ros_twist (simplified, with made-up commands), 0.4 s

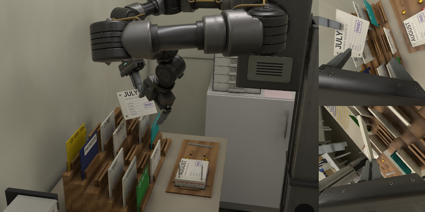R 493 -92 305, -42 40 -81, 67 -47 -58, 5. L 415 40 290, 40 -40 -82, -64 52 -57, 110. Base. Camera 101 1290 830, 21 -90 -38, -98 -22 0

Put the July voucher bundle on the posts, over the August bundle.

right_twist: {linear: {x: -0.032, y: 0.087, z: -0.006}, angular: {x: 0.19, y: 0.40, z: -0.45}}
right_gripper: {position: 0.000}
left_twist: {linear: {x: 0.111, y: -0.025, z: 0.021}, angular: {x: -0.13, y: -0.30, z: -0.36}}
left_gripper: {position: 0.110}
cmd_vel: {linear: {x: 0.000, y: 0.000}, angular: {z: 0.000}}
